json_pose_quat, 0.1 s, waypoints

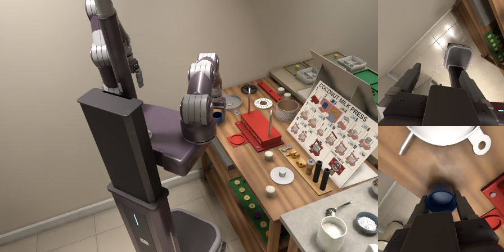R 523 -12 793, 1 0 -100, 25 -97 0, 62. L 280 322 1083, 0 0 -100, -1 -100 0, 94. Base. Camera -656 -664 1831, 63 46 -63, 51 -85 -11
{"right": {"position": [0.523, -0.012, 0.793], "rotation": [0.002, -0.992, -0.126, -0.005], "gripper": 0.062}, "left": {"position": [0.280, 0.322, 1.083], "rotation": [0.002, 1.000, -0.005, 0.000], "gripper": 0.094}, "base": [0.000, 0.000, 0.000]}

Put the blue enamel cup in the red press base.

{"right": {"position": [0.503, -0.046, 0.804], "rotation": [-0.001, -0.992, -0.128, -0.004], "gripper": 0.052}, "left": {"position": [0.280, 0.322, 1.082], "rotation": [0.000, 1.000, 0.000, -0.001]}}
